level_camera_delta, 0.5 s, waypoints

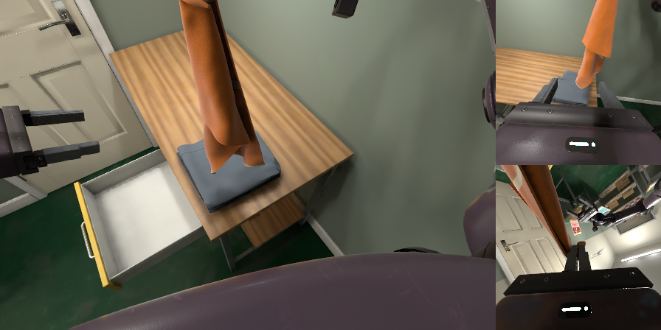R -45 137 346, -90 40 -15, -2 -40 -91, 3. L -288 328 280, 74 41 54, 59 0 -81, 80. Base. Head -14 57. Camera 1574, 0 84 54, 100 0 0

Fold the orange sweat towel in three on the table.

R501501499502497500499 L500500500 B500500500 E500500
